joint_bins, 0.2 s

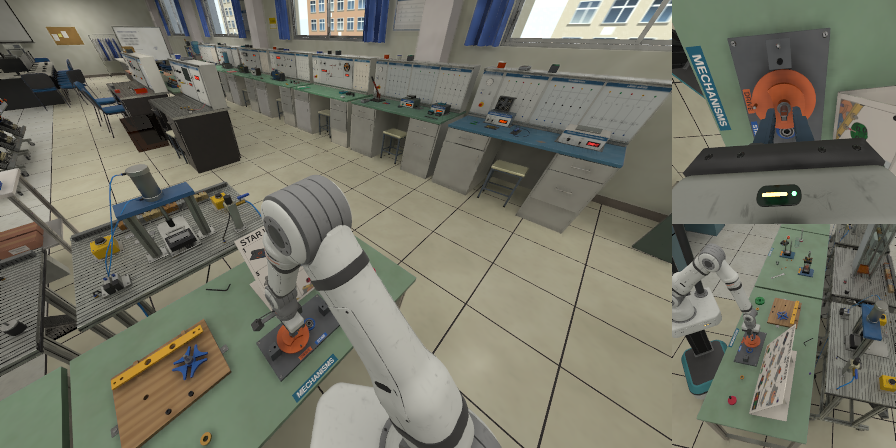R joints -53 40 121 1 18 91, 325 354 82, 0 1 -100, 63 78 1, 24. Torso joints 595. Base. Camera 8 162 835, 75 10 -65, 13 -99 0

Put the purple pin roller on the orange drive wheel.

128 110 130 128 145 128 56 128 128 128 128
